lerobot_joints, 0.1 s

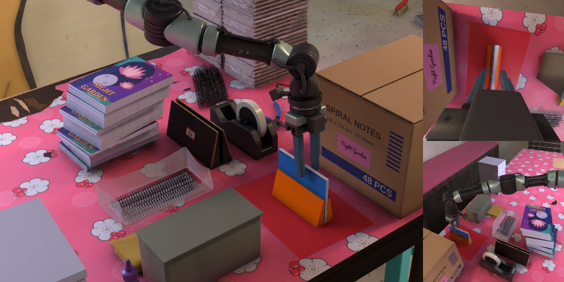R joints -53 77 -86 31 76 -76 41, 283 564 117, 8 8 -99, 71 -70 0, 30. Torso joints 614. Camera 1457 596 940, -82 -17 -54, -17 98 -4
{"j1.pos": -53.4, "j2.pos": 77.3, "j3.pos": -86.3, "j4.pos": 31.4, "j5.pos": 76.2, "j6.pos": -76.3, "j7.pos": 40.7, "grip.pos": 38, "t1.pos": 614.1}

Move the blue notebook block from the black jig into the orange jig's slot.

{"j1.pos": -52.4, "j2.pos": 78.2, "j3.pos": -86.1, "j4.pos": 33.5, "j5.pos": 76.1, "j6.pos": -77.7, "j7.pos": 41.7, "grip.pos": 38, "t1.pos": 614.2}
